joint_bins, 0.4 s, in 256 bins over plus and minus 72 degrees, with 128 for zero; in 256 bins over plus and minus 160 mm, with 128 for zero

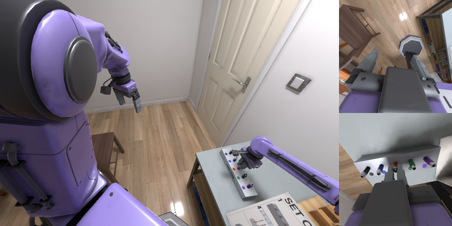R joints 85 33 73 79 -66 -83 122, 565 -174 97, 0 0 -100, -79 -61 0, 13. L joints 170 -14 -38 113 42 -81 -21, 381 411 422, 0 0 -100, 0 -100 0, 94. Torso joints 794. Base. Camera 121 43 756, 63 37 -68, 51 -86 0

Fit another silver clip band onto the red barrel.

128 128 128 129 128 128 129 103 128 128 128 128 128 128 128 255 128 128 128 128
